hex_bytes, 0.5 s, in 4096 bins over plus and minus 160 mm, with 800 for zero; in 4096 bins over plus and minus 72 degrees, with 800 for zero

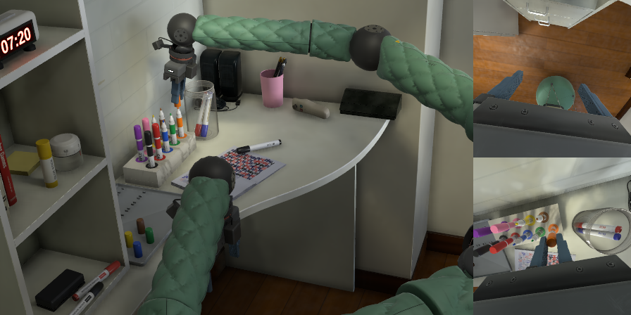R -225 844 1888, -19 98 8, 39 0 92, 18. L -93 903 1169, 0 100 0, 45 0 90, 110. Base. Camera 1768, -3 49 87, 100 7 0

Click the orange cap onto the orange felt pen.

7A78029C1800800800FF97F97FD7FB800800800000800800800
